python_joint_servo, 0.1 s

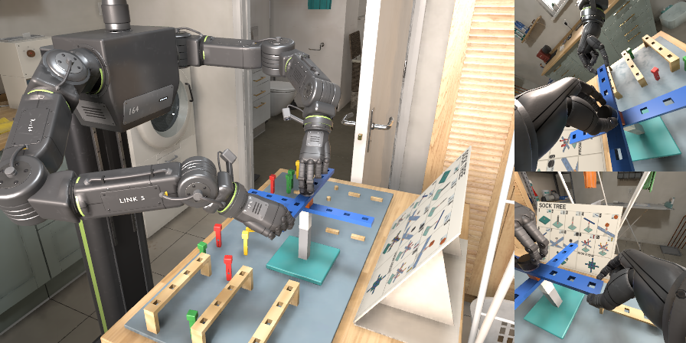R joints 44 53 -49 97 72 -42 46, 585 -184 1041, 1 64 -77, 100 -2 0, 18, tips 12 17 104, 12 57 105, 6 38 52, -9 36 47, -18 35 42. L joints 89 17 -97 69 111 -49 -32, 587 -39 1063, 0 0 -100, -24 97 0, 27, tips 21 -20 105, 20 -61 106, 3 -59 106, -8 -36 47, -18 -35 43. Torso joints 831. Base. Camera 860 -811 1476, -41 80 -43, 89 45 -2
right.servo_j([0.775, 0.933, -0.863, 1.701, 1.253, -0.735, 0.799])
right.gripper.move(0.018)
right.move_thumb(0.012, 0.017, 0.104)
right.move_index(0.012, 0.057, 0.105)
right.move_middle(0.006, 0.038, 0.052)
right.move_ring(-0.009, 0.036, 0.047)
right.move_little(-0.018, 0.035, 0.042)
left.servo_j([1.547, 0.289, -1.701, 1.200, 1.932, -0.860, -0.564])
left.gripper.move(0.027)
left.move_thumb(0.021, -0.020, 0.105)
left.move_index(0.020, -0.061, 0.106)
left.move_middle(0.003, -0.059, 0.106)
left.move_ring(-0.008, -0.036, 0.047)
left.move_little(-0.018, -0.035, 0.043)
torso.move(0.831)
base.move(0.000, 0.000, 0.000)

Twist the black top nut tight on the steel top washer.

right.servo_j([0.796, 0.986, -0.845, 1.768, 1.275, -0.783, 0.809])
right.gripper.move(0.024)
right.move_thumb(0.012, 0.012, 0.104)
right.move_index(0.012, 0.064, 0.105)
right.move_middle(0.006, 0.037, 0.055)
right.move_ring(-0.009, 0.035, 0.049)
right.move_little(-0.018, 0.034, 0.043)
left.servo_j([1.602, 0.334, -1.700, 1.271, 1.915, -0.870, -0.471])
left.gripper.move(0.037)
left.move_thumb(0.017, -0.013, 0.105)
left.move_index(0.019, -0.067, 0.106)
left.move_middle(0.004, -0.065, 0.106)
left.move_ring(-0.008, -0.035, 0.049)
left.move_little(-0.018, -0.035, 0.044)
